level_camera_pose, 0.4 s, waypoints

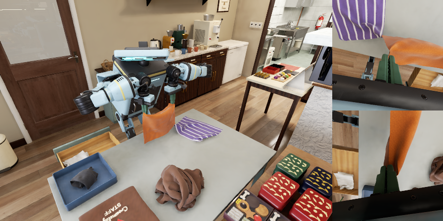R -124 575 934, 0 100 1, 90 0 -44, 2. L 45 581 1083, 0 100 0, -73 0 -68, 2. Base. Camera 1649, 0 51 86, 100 0 0
R469644483500600501590500456002 L511645521500600500427500432002 B500500500

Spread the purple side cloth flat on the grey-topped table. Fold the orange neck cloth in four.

R469643484500600501589501455003 L511645521500600500427500432005
